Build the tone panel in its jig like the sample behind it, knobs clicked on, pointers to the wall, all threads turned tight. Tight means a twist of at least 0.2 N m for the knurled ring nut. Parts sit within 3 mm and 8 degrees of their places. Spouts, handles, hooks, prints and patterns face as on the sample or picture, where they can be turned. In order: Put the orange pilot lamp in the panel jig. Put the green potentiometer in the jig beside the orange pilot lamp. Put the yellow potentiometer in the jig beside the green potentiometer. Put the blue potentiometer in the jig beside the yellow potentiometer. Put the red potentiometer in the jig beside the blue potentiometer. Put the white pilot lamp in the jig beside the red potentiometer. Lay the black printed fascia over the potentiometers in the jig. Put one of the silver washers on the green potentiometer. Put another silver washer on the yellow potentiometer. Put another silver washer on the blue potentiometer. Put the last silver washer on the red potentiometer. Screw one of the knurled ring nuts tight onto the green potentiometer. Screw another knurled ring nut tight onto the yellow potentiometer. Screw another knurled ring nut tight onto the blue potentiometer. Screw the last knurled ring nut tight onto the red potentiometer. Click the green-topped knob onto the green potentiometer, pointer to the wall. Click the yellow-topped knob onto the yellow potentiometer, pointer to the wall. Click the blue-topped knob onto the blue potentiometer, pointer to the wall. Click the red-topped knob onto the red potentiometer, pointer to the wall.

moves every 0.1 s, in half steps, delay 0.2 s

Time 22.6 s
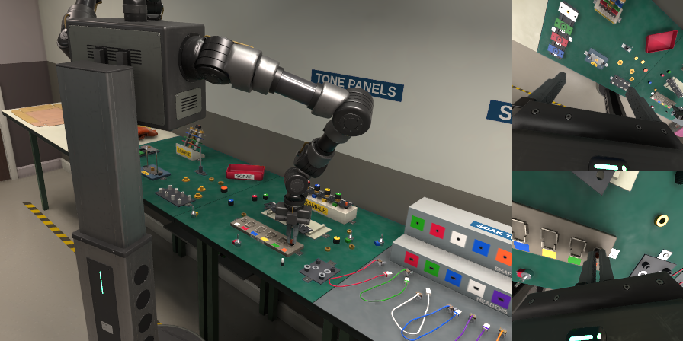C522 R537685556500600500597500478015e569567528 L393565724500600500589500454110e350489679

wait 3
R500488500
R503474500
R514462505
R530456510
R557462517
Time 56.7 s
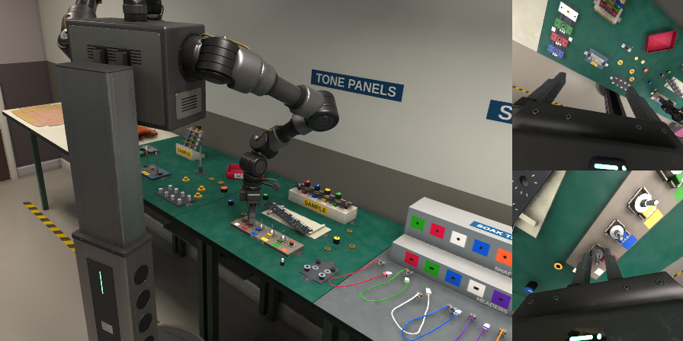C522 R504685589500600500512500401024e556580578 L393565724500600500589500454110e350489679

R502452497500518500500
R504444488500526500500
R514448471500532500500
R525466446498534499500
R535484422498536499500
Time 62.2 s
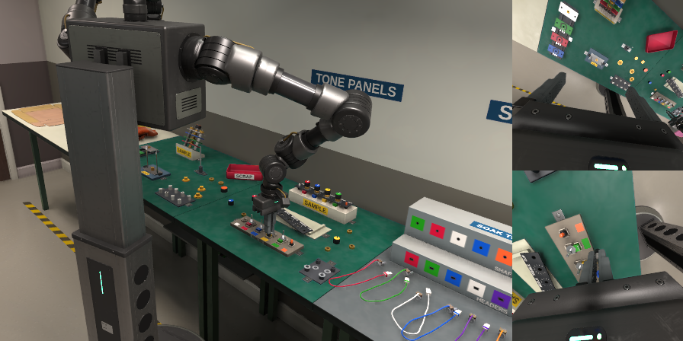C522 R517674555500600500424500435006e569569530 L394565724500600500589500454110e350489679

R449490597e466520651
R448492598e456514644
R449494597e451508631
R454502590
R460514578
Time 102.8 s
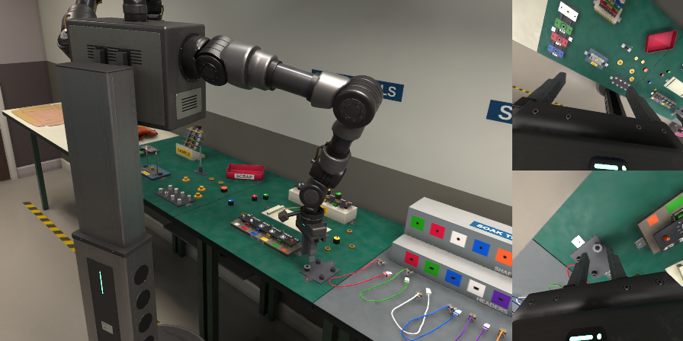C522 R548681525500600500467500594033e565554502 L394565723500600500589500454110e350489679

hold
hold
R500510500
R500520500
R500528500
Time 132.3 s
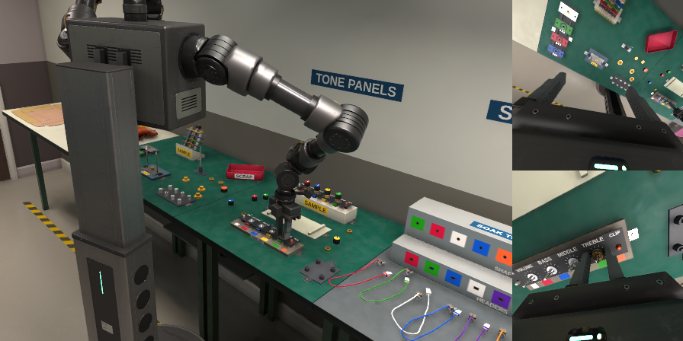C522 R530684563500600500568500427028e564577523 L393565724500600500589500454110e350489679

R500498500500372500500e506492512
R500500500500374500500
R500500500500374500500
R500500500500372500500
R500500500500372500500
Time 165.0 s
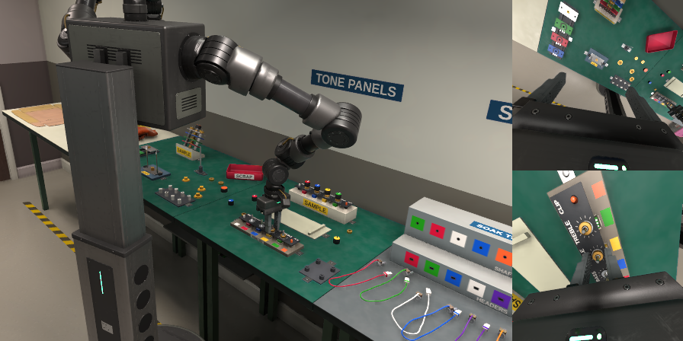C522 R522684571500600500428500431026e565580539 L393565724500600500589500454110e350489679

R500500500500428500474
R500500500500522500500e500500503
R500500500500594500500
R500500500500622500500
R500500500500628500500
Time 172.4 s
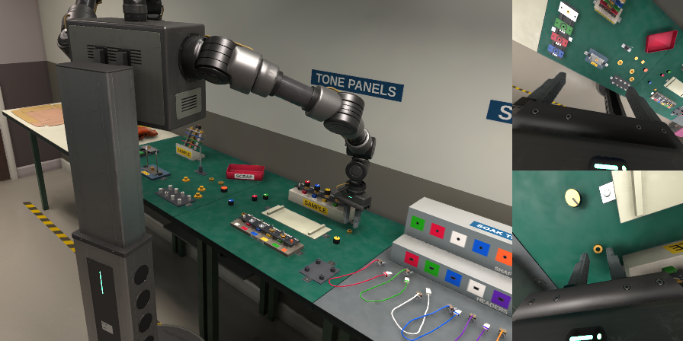C522 R592685586500600500435500576032e567574547 L393565724500600500589500454110e350489679

R500526500
R500516497
R500508497
hold
hold
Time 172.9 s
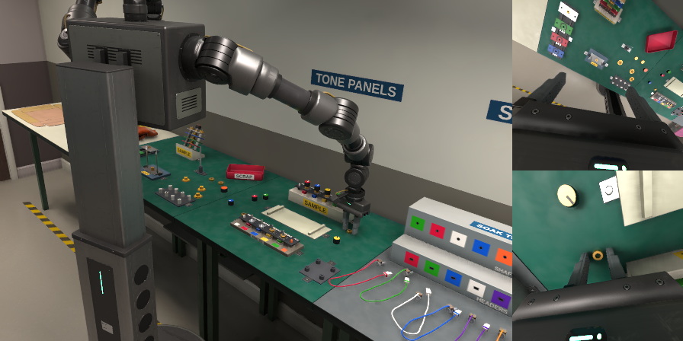C522 R592692586500600499435500576032e564579551 L394565724500600500589500454110e350489679

R500500503500500500468
hold
hold
hold
hold
hold
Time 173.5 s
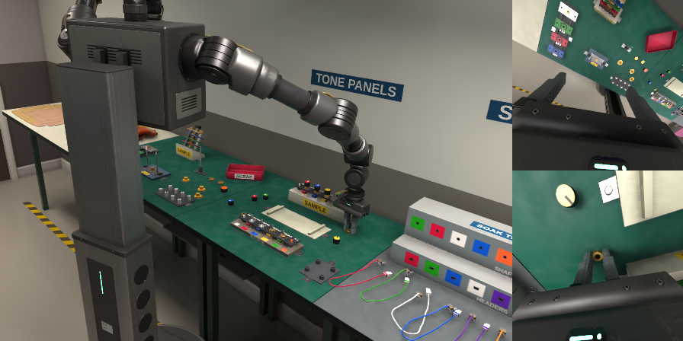C522 R592692586500600499435500576018e564579552 L394565724500600500589500454110e350489679

R498486499
R494470498501498498500
R472456497500486500500
R446450494500472500500
R416452494500446500500
R398460492500424503500
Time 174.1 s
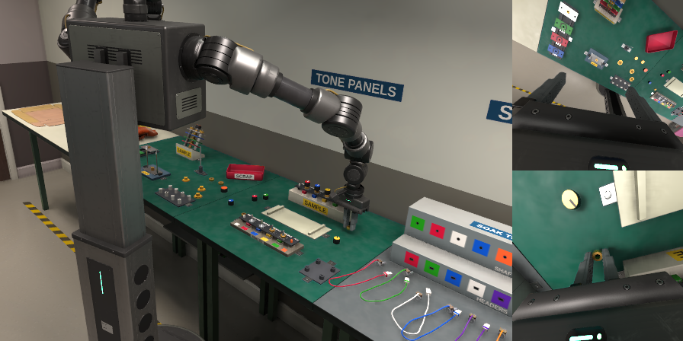C522 R590687586501600500432501573018e567575547 L394565724500600500589500454110e350489679

R383468491499410502500
R380474492499406502500
R380478492499404502500
R380478492500404503500
R378478492499402502500e500502520
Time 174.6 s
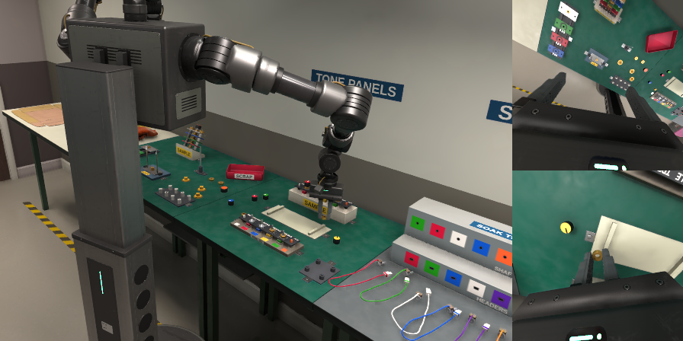C522 R564677584501600500401501517018e570567538 L393565724500600500589500454110e350489679

R382478493499404502500e499506534
R381478494499404502500e495514546
R383480491499404502500e489522554
R390486492499402502500e484528563
R408496492500406500500e481532564
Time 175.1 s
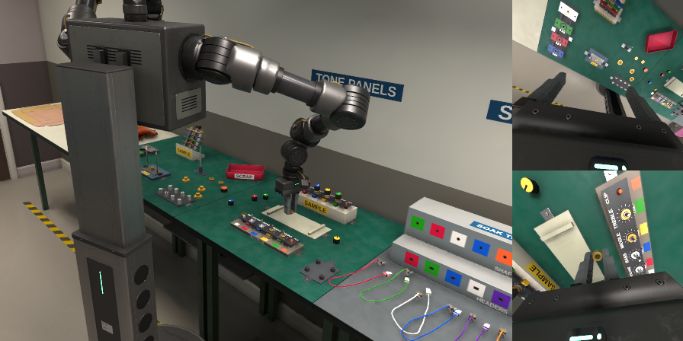C522 R534671582500600500423500437018e569568543 L393565723500600500589500454110e350489679

R434506495500412500500
R460512497499424502500
R481512498499448502500
R493510500500472500500
R498506499500488500500
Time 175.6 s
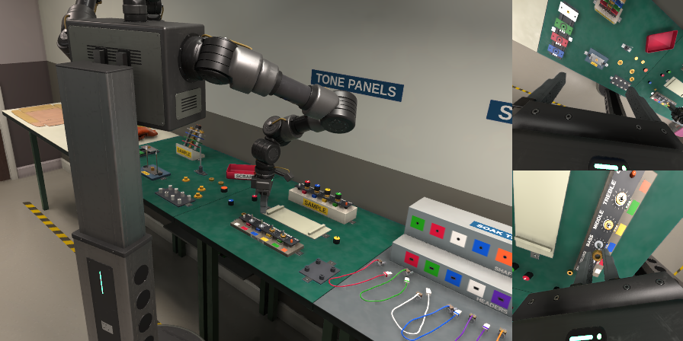C522 R513671580500600500492500400018e565575557 L393565724500600500589500454110e350489679

hold
hold
hold
hold
R503512500
R503524500
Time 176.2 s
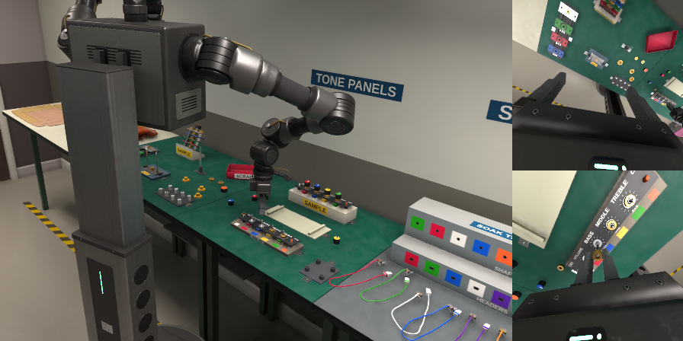C522 R512672580500600500505500400018e564576557 L393565724500600500589500454110e350489679

R501534498
R501534498
R501532498
R500526500
R499520502
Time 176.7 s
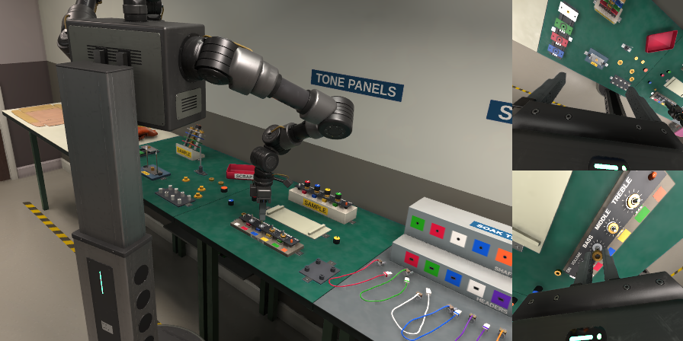C522 R513678580500600499505499400018e563580556 L394565724500600500589500454110e350489679

R499514502
R500510500
R498508499
hold
hold
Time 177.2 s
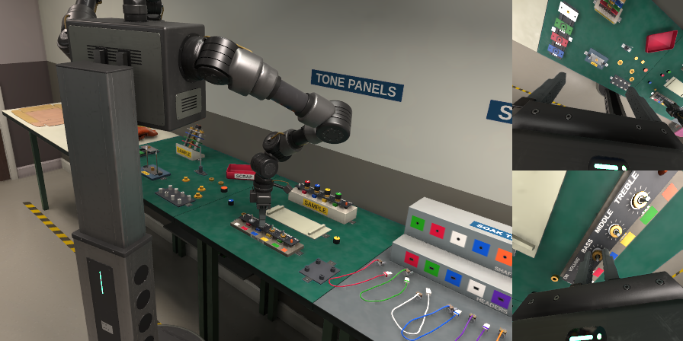C522 R513683580500600500505500400018e562582555 L393565724500600500589500454110e350489679

R500502500500550500500
R500502500500600500500
R501502498500626500500
R501502498500628500500e497508485
R501502498500630500500
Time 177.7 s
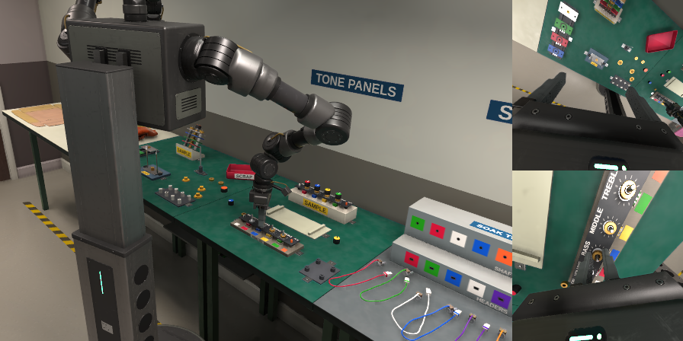C522 R513683580500600500473500404018e562583554 L393565724500600500589500454110e350489679

R501502498500630500500
R500502500501630498500
R500502500501626498500
R500502500500628500500e496510489
R500502500500628500500
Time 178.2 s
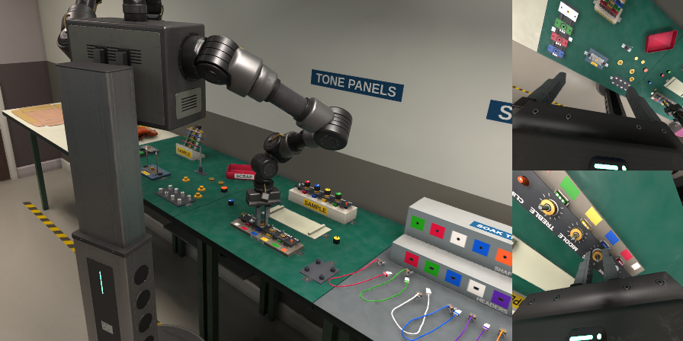C522 R513683580500600500402500483018e561586550 L393565724500600500589500454110e350489679

R500502500500626500500
R500502500501628498500
R501502498501630498500
R501502498500628500500e496508489
R501502498500630500500
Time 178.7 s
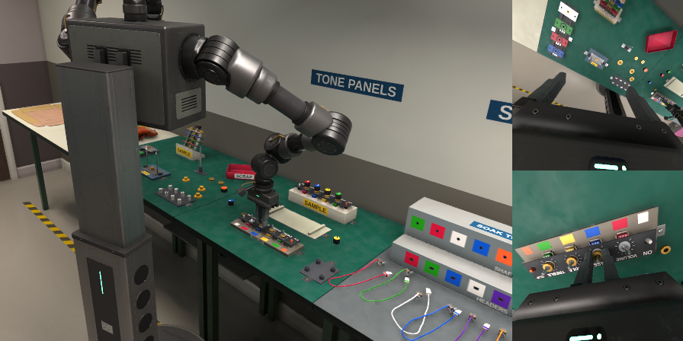C522 R513683580500600500441500581018e560589546 L393565724500600500589500454110e350489679

R500502500500628500500
R500502500500628500500
R500502500500630500500
R500502500500628500500e495508494
R500502500500626500500
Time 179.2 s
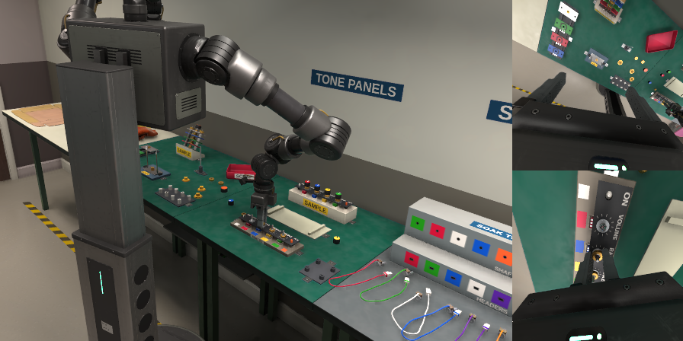C522 R513684580500600500557500582018e558592542 L393565724500600500589500454110e350489679

R500502500500626500500
R500502500500628500500
R500500500500630500500
R501500498500622500500
R500500500500578500500
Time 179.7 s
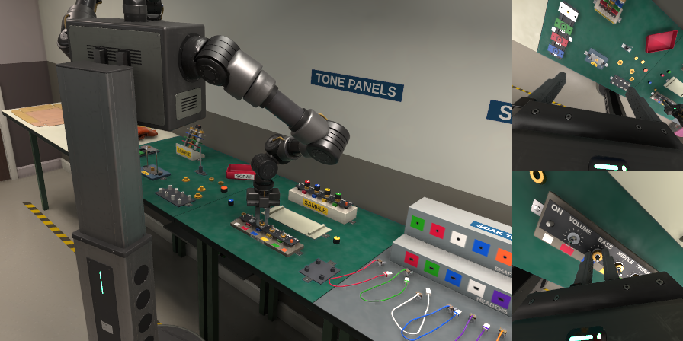C522 R513684580500600500600500496018e557594540 L393565724500600500589500454110e350489679

hold
hold
R500500500500500500500
hold
R500500500500474500510
R500500500500426500508e506490512
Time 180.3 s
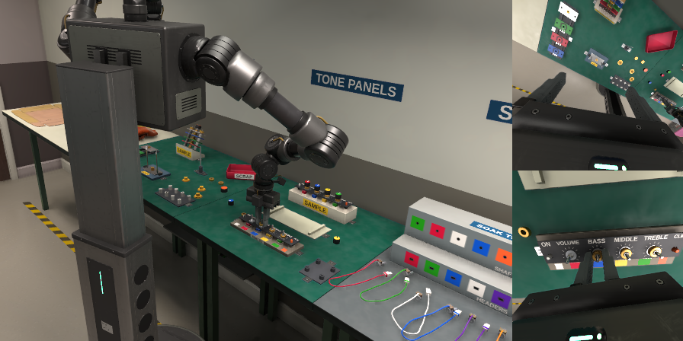C522 R513684580500600500581500442018e555595539 L393565724500600500589500454110e350489679

R500500500500390500500
R500500500500374500500
R498500499500372500500
R498500499500374500500
R500500500500374500500
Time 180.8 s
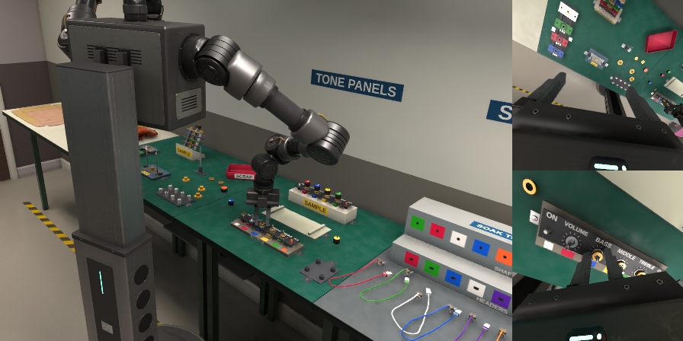C522 R513684580500600500600500505026e557593541 L393565724500600500589500454110e350489679

R501500498500372500500e508486516
R501500498500374500500
R502498501500374500500
R500500500500374500500
R498500499500372500500
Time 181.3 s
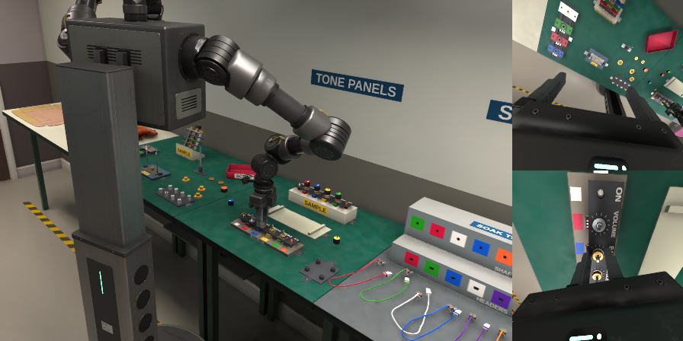C522 R513684580500600500539500592026e558591544 L393565724500600500589500454110e350489679

R500500500500372500500
R500500500500374500500e507486518
R500500500500374500500
R499498502500374500500
R499500502500372500500
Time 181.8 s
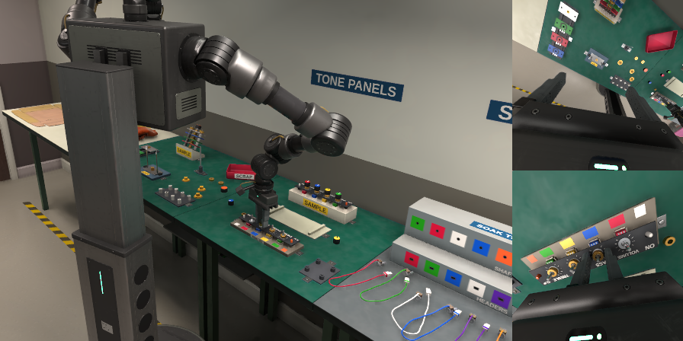C522 R513684580500600500434500575026e560588547 L393565724500600500589500454110e350489679

R500500500500374500500
R501500498500374500500
R498498499499374502500
R500500500499374502500e505486519
R500500500500374500500
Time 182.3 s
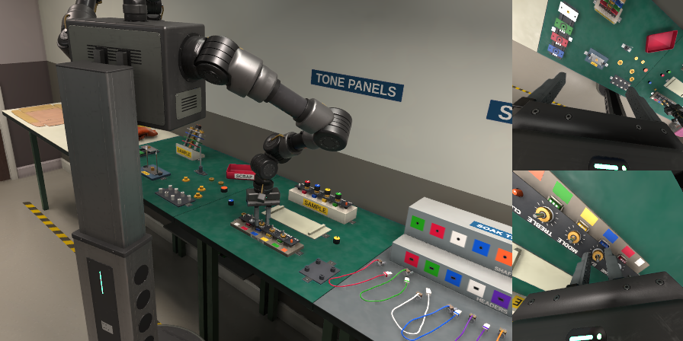C522 R513684580500600500404500473026e561586550 L393565724500600500589500454110e350489679

R500500500500372500500
R498500499500372500500
R500500500500426500474
R501500498500520500500
R501500498500596500500
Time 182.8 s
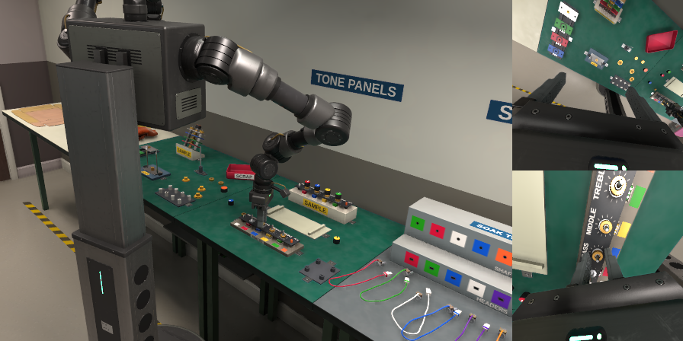C522 R513684580500600500482500402026e562583554 L393565724500600500589500454110e350489679

R500500500500624500500e497508488
R500500500500628500500
R501500498500628500500
R501500498500626500500
R500500500500628500500
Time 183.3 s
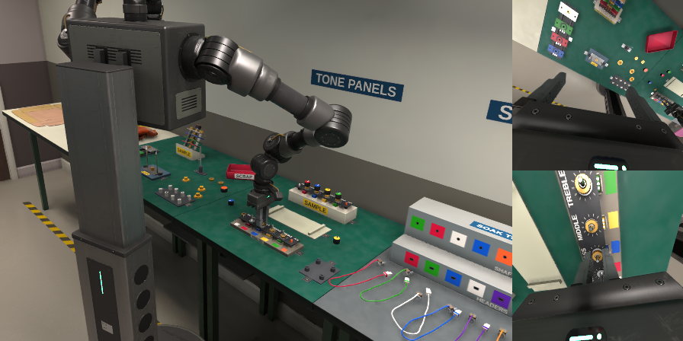C522 R513684580500600500426500433018e561585552 L393565724500600500589500454110e350489679

R500500500501628498500e496508492
R500500500501626498500
R500500500500626500500
R500500500500628500500
R500500500500628500500
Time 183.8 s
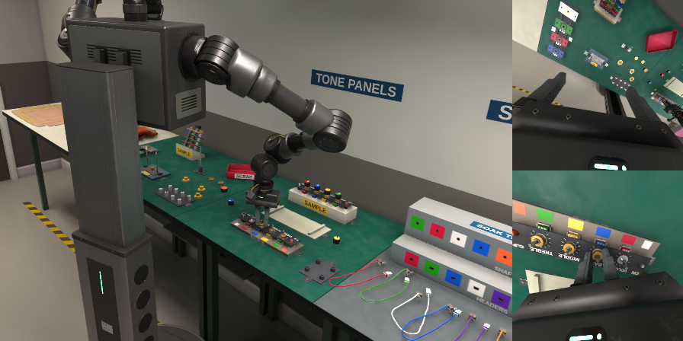C522 R513684580500600500407500537018e560587548 L393565724500600500589500454110e350489679

R500500500500626500500
R500500500500628500500
R500500500500628500500e496508492
R500500500500626500500
R500500500500628500500
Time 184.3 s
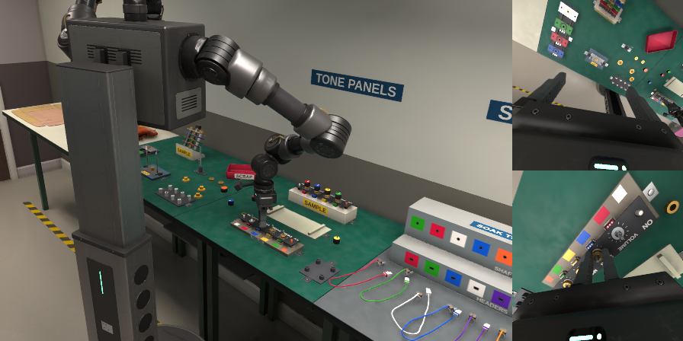C522 R513684580500600500494500600018e559590544 L393565724500600500589500454110e350489679

R500500500500626500500
R500500500500628500500
R500500500500626500500
R500500500500628500500e495508494
R500500500500628500500
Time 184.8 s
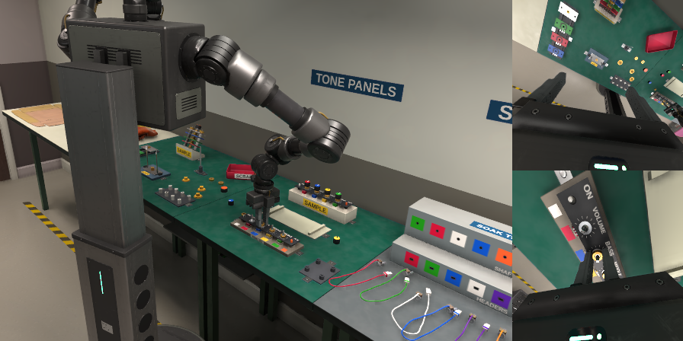C522 R513684580500600500587500549018e557593541 L393565724500600500589500454110e350489679

R500500500500626500500
R500500500500598500500
R500500500500554500500
hold
hold
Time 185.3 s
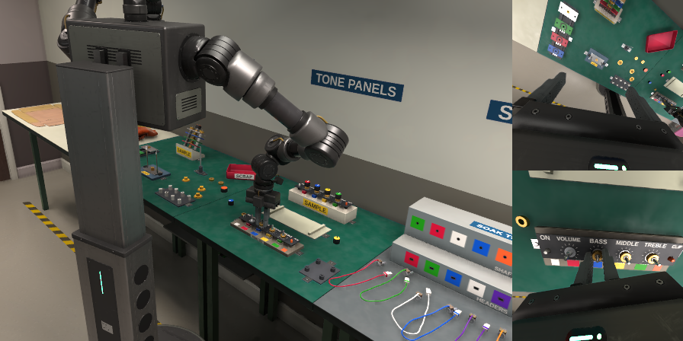C522 R513684580500600500585500448018e555595539 L393565724500600500589500454110e350489679

hold
R501500498500452500510
R501500498500406500508
R500500500500382500500e509486514
R500500500500378500500
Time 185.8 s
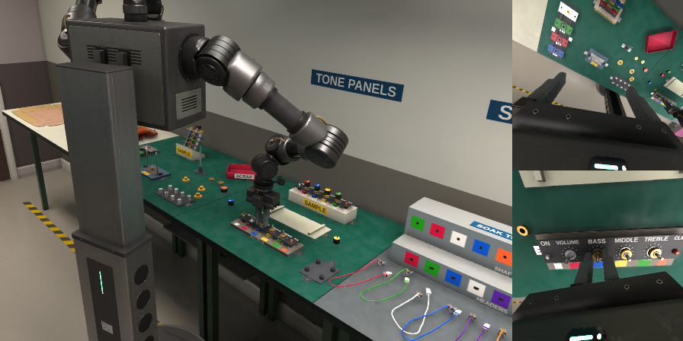C522 R513684580500600500587500451018e555595539 L393565724500600500589500454110e350489679

R500500500500380500500
R498500499500382500500
R498500499500382500500
R500500500500380500500
R500500500500380500500e508488516
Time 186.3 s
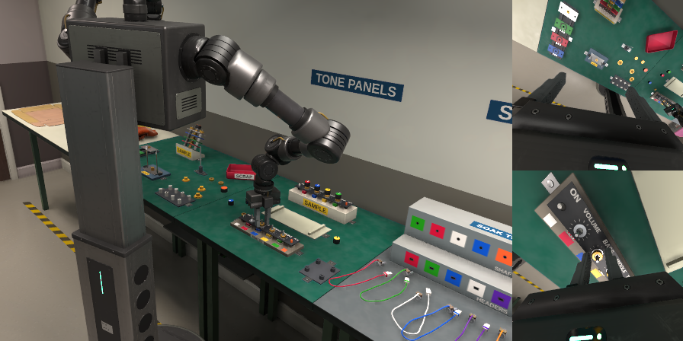C522 R513684580500600500586500551026e557593542 L394565724500600500589500454110e350489679

R500498500500380500500
R500498500500380500500
R500500500500380500500
R500500500500380500500
R500500500500380500500
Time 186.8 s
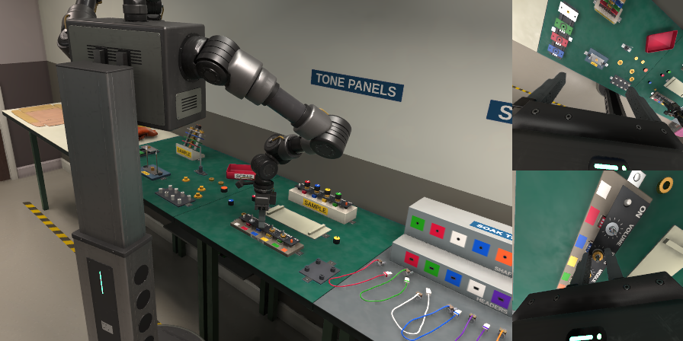C522 R513684580500600500498500600026e559590545 L393565724500600500589500454110e350489679

R500500500500380500500e506488515
R500500500500380500500
R500500500500380500500
R500500500500380500500
R498500499500380500500
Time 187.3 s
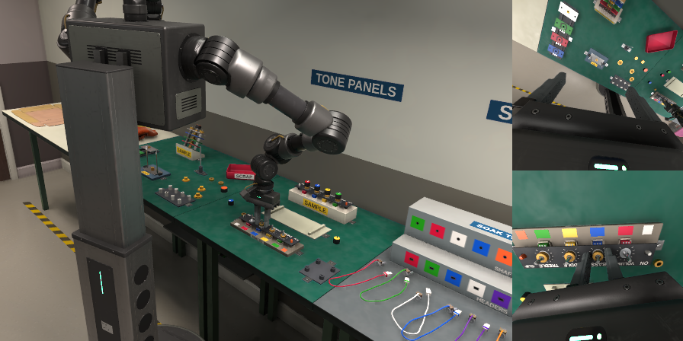C522 R513684580500600500412500547026e560588548 L393565724500600500589500454110e350489679

R500498500500380500500
R501498498499380502500e505486516
R500500500499380502500
R500500500500380500500
R500500500500382500500
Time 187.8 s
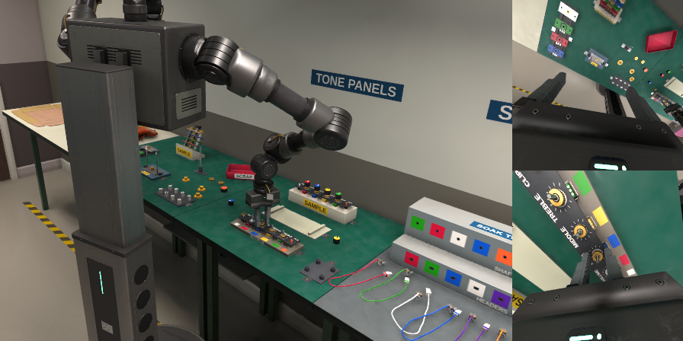C522 R513684580500600500416500446026e561585551 L393565724500600500589500454110e350489679

R500500500500378500500e504486518
R500500500500396500474
R500500500500478500500
R500500500500566500500
R500500497500616500500
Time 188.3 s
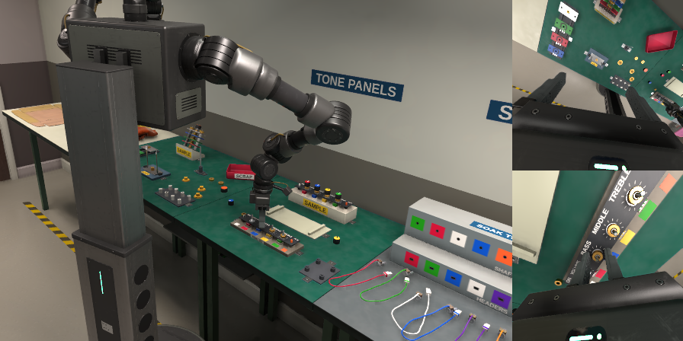C522 R513684580500600500503500400026e562582555 L393565724500600500589500454110e350489679

R500500500500628500500
R500500500500626500500
R500500500500628500500e497508488
R500500500501628498500
R500500500501628498500
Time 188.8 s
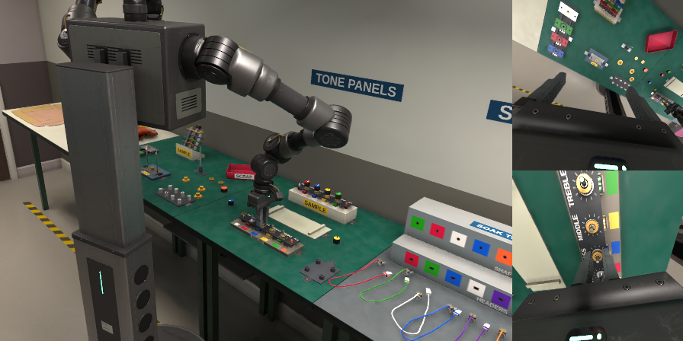C522 R513684580500600500427500432018e561585551 L394565724500600500589500454110e350489679

R500500500500626500500
R500500500500626500500
R500500500500626500500e497508490
R500500500501628498500
R500500500500628500500
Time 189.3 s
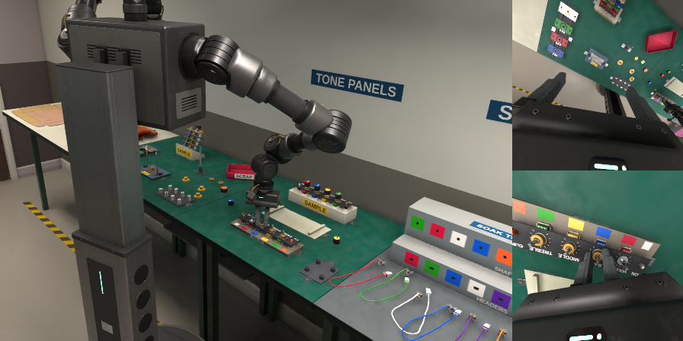C522 R513684580500600500411500546018e560588547 L393565724500600500589500454110e350489679

R500500500500626500500
R501500498500626500500
R501500498501626498500
R501500498498628499500e495508494
R500500500498628499500
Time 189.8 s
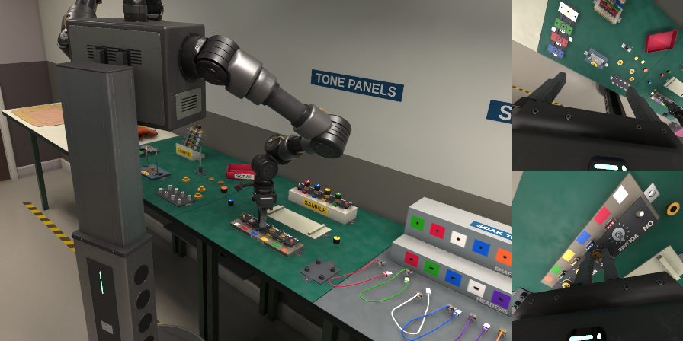C522 R513684580500600500492500600018e559590544 L393565724500600500589500454110e350489679

R500500500500626500500
R501500498500628500500
R501500498500628500500
R501500498500628500500e495508494
R500500500500626500500
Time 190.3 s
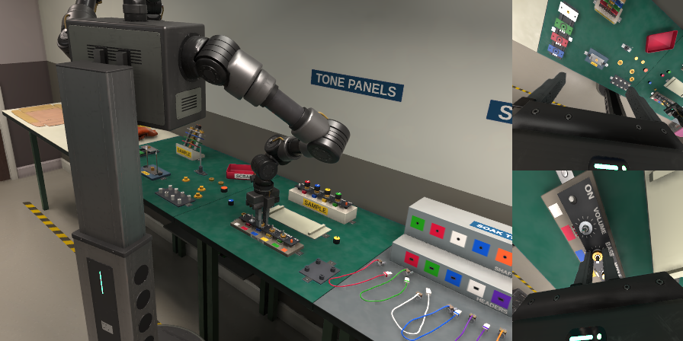C522 R513684580500600500586500551018e557593541 L393565724500600500589500454110e350489679

R500500500500626500500
R500500500498628499500
R500500497500620500500
R501500498500578500500
hold
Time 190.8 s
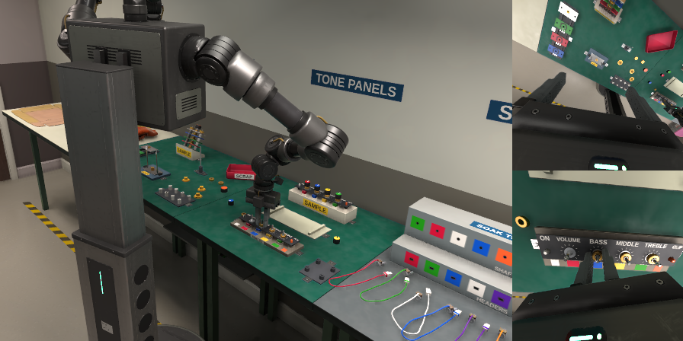C522 R513684580500600500583500444018e555596539 L393565724500600500589500454110e350489679

hold
hold
R500500500500450500510
R500500500500402500508e507488513
R500500500500378500500
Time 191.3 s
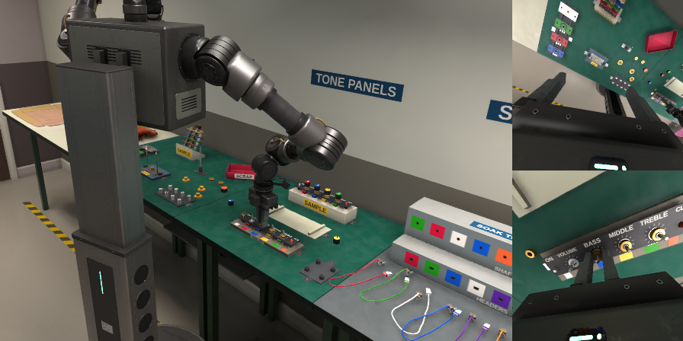C522 R513684580500600500559500419018e555596538 L393565724500600500589500454110e350489679

R500500500500374500500
R498500499500372500500
R498500499500374500500
R500500500500374500500
R500500500500374500500e508486516
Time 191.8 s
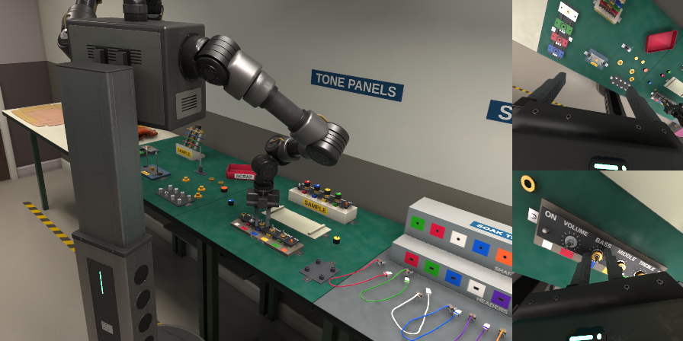C522 R513684580500600500600500506026e556594540 L394565724500600500589500454110e350489679

R500500500500374500500
R500498500500374500500
R500498500500372500500
R500500500500374500500
R500500500500374500500
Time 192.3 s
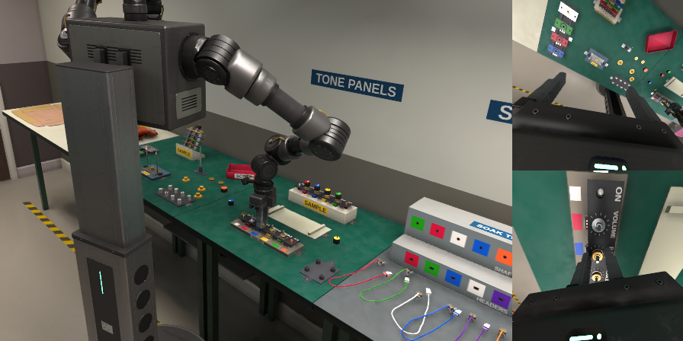C522 R513684580500600500539500592026e558591543 L394565724500600500589500454110e350489679

R498500499500374500500e508488516
R500498500500372500500
R500500500500374500500
R500500500500374500500
R500500500500374500500
